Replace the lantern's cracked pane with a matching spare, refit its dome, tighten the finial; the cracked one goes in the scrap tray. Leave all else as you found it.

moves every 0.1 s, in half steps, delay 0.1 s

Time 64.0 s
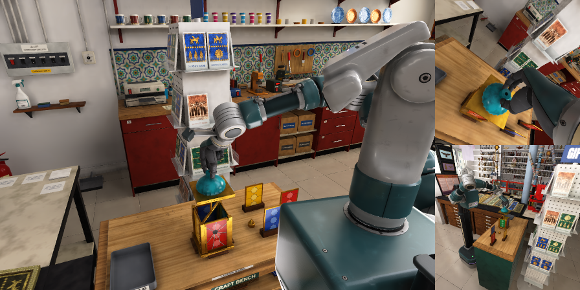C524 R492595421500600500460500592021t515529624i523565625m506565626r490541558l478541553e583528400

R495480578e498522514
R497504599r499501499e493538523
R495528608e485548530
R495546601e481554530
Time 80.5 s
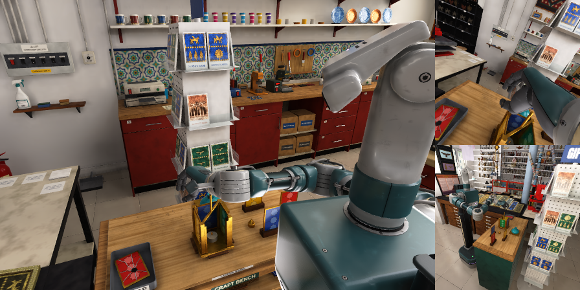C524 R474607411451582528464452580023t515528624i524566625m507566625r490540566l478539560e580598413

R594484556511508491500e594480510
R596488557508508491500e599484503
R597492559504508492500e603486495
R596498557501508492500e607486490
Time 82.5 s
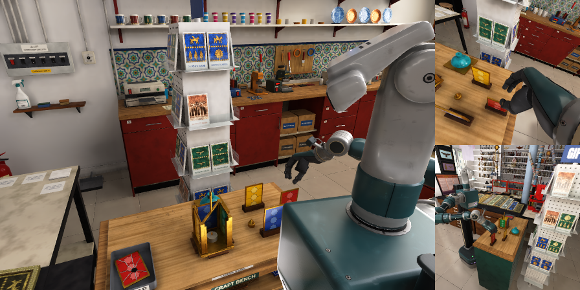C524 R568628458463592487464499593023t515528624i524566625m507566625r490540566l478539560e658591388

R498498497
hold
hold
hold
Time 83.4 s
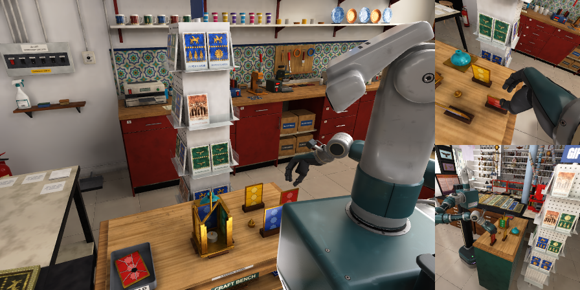C524 R568629458464592486464500593023t515528624i524566625m507566625r490540566l478539560e658591388

R499518493
R500538490e503504495
R500550490
R499546493
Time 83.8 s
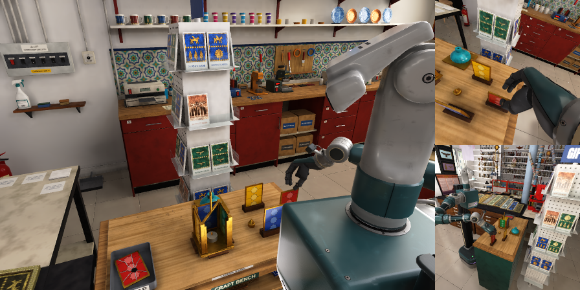C524 R568634457464592486464500593023t515528624i524566625m507566625r490540566l478539560e659592387

R499530496
hold
R498500497500498500500
hold
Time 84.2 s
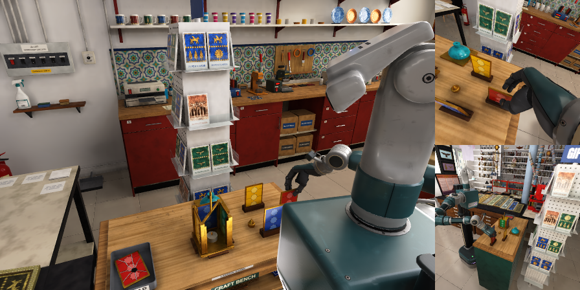C524 R569639457464592486464500593023t515528624i524566625m507566625r490540566l478539560e659593387

hold
Rt500503500i500498500m500497500
R499498498t500505500i500496500m500495500
Rm500495500
Rt500504500i500496500m500495500
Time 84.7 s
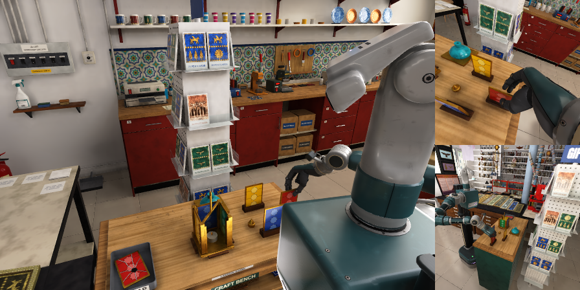C524 R569639456464592486464500593019t515530624i524564625m507563625r490540566l478539560e659593387

Rt500504500i500496500m500495500
Rt500504500i500496500m500495500
Rt500504500i500496500m500495500
Rt500504500i500496500m500494500
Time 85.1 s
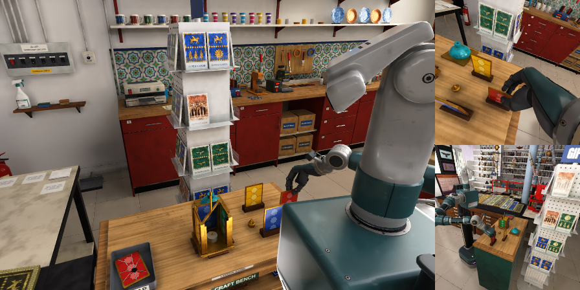C524 R569639456464592486464500593008t515535624i524559625m507557625r490540566l478539560e659593387

Rt499504500i500496500m500494500
Rt499500500i500496500m500499499
Ri500495500
Rt500505498i500499499m499496498
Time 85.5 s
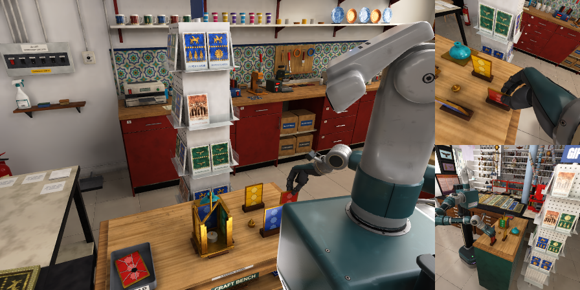C524 R569639456464592486464500593003t515536625i524554625m507554626r490540566l478539560e659593387

Rt501513496i499498498m499493497r500500498l500501499
Rt502519493i498496497m499490496r500500497l501500497
R499496498t502520493i498493497m499490495l501501497
R498478497m499489495r500500497
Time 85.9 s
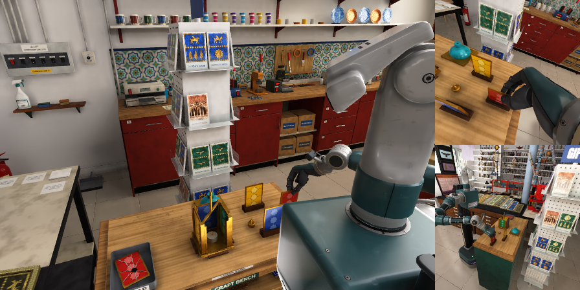C524 R569639456464592486464500593001t515538624i523554624m506553626r490540565l478539559e659593387

R496456495r500500497l501501497
R487436490
R474428483r500500497l500500498
R450428468r500500497l500500498
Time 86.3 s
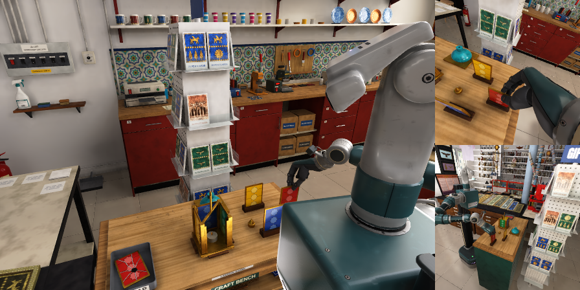C524 R568632456464592486464500593000t515538624i523554625m507552626r490540561l479540555e659591387

R430430453
R417434446r500501497l500501498
R412440442e462480540
R409448439e453480544
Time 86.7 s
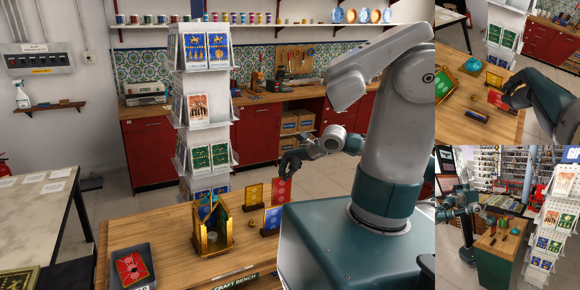C524 R556618448464592486464500593000t516538624i523554625m507552626r491540558l479540553e654588393

R408452438t501518494r499501499l500501499e447480546
R406456439498500501500e439482548
R406456439
R405460437r500502499
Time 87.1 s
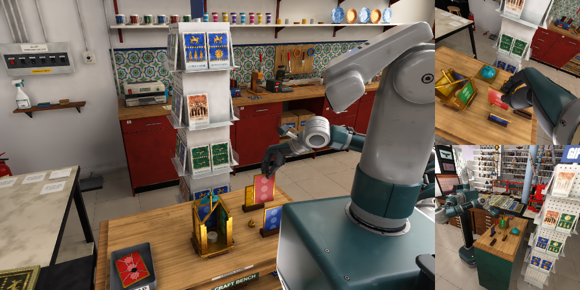C524 R537608436464592485464500593000t516538625i523554625m507552626r490542556l478542551e643584403

R404464436
R401468435
R401472435e399474536
R404482436e400470528
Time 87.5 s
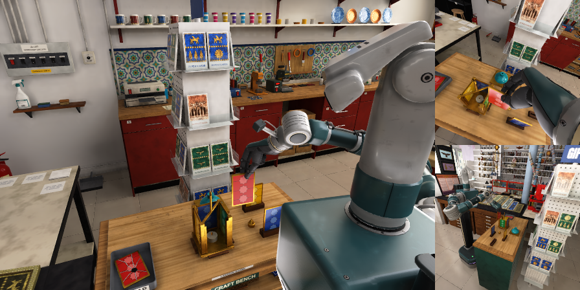C524 R518600423463592485464501593000t516538625i523554625m507552626r490543556l478542551e625579412

R412494439
R434512455501500502500
R458520472
R483520488
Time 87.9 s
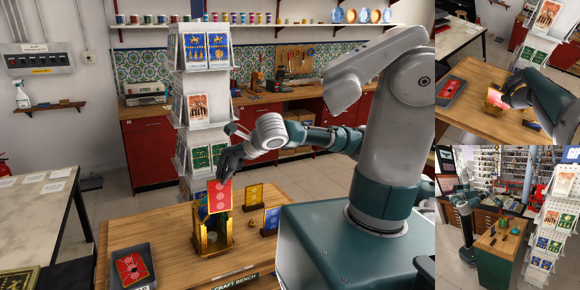C524 R500599412463592486464500593000t516538625i523554625m507552626r490543556l478542551e605575417

R495506494
Rt500517493i499493498m499489494
hold
R499500498
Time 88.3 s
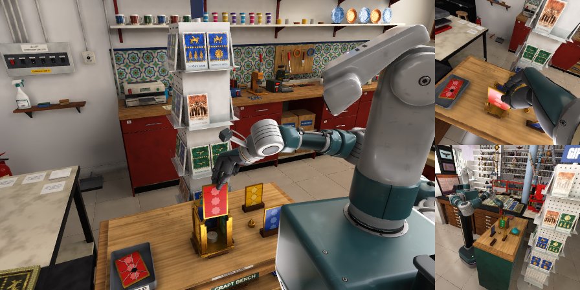C524 R498602410463592486464500593000t516538625i524554625m507552626r490543556l478542551e603576417

R497506500502494499500
R498514501504490499500
R498520501504490499500
R500524500503494500500
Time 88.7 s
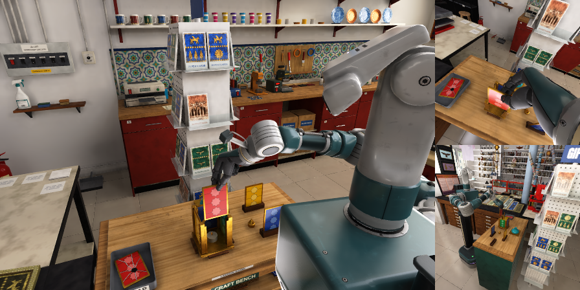C524 R498603411464592485460499592000t516538625i524553625m508552626r490543556l478542551e604577417

R499526498
R498528497
R498532497
R499540498
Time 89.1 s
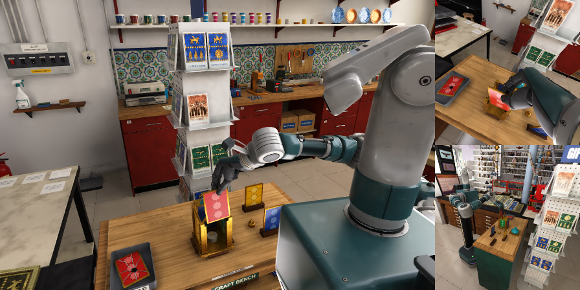C524 R498607411463592486458497591000t517538624i524554625m508552625r490543556l478542551e605580417

R503534500499500498500
hold
Rt495517494
R502512499
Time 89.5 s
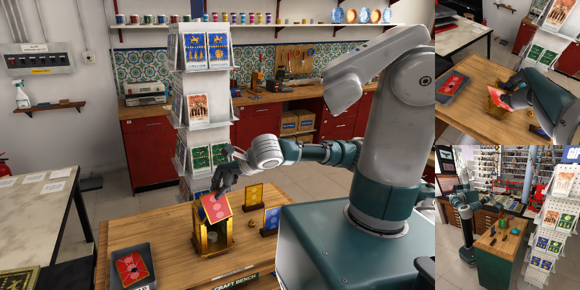C524 R497611411463592486457497590000t519538624i524554625m508552625r490543556l478542551e606583417

R502510499
R502500499
R503488498499500498500
R504482499497498505500
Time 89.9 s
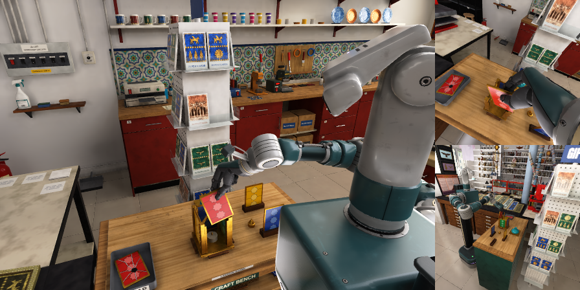C524 R498611411463592485458497591000t518538625i524554625m508551625r490543556l478542551e606583417

R504478499495498514500
R504486499495496519500e535516493
R504494499493496521500
R504500499492496519500
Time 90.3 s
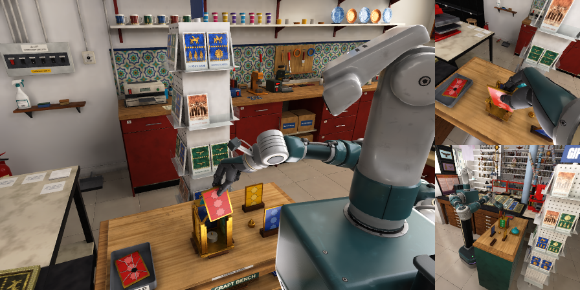C524 R499607411456588482456497590000t517538625i524554625m508551625r490543556l478542551e610584416

R503500500492496519500
R503498500495496519500t495518493i498494497
R503498500495496517500
R502500499496498511500
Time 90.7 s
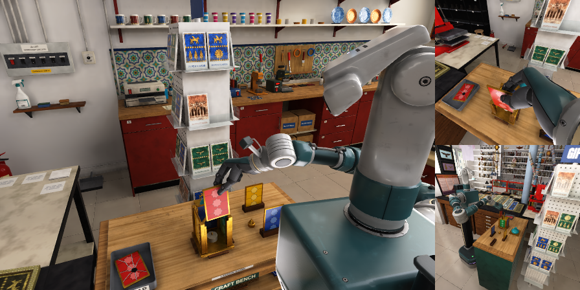C524 R499607412445580476454495589000t517538625i524554625m508551625r490543556l478542551e617591414

hold
hold
hold
hold
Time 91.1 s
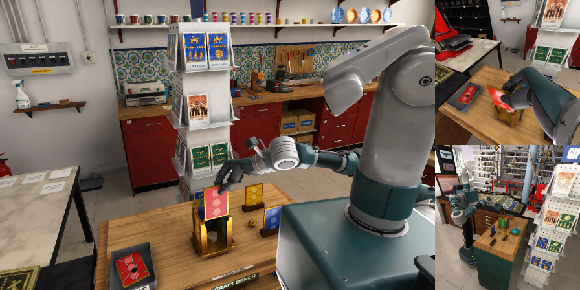C524 R499607412442577474454495589000t517538625i524554625m508551625r490543556l478542551e619593413

hold
R500500497
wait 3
R495502497
R493504498
R495504497
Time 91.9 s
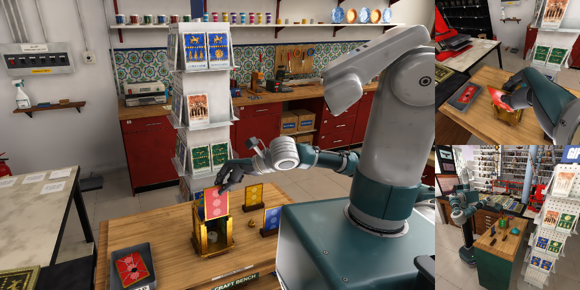C524 R499607412442577474454495589000t517538625i524554625m508551625r490543556l478542551e619593413

hold
Rt495517493i499495498
hold
R498500497
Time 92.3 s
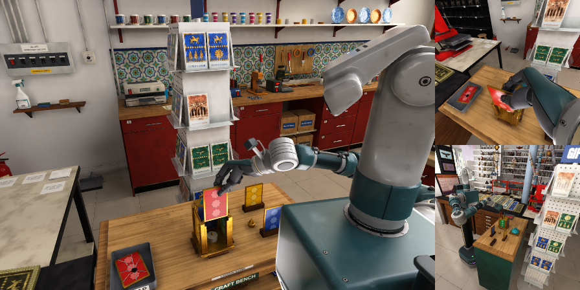C524 R499608412442577474454495589000t516538625i524554625m508551625r490543556l478542551e618593413

R497504500
R497508500
R499510498
R498512497
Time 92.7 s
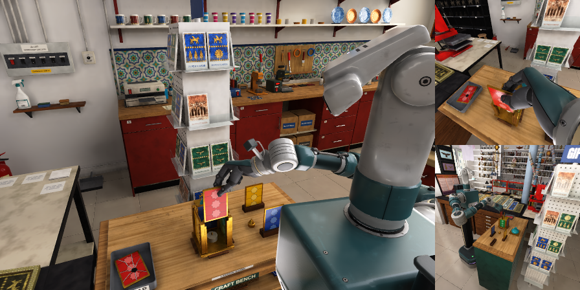C524 R499609412442577474454495589000t516538625i524554625m508551625r490543556l478542551e618594413

R498516497
R498518497
R499520498
R499520498
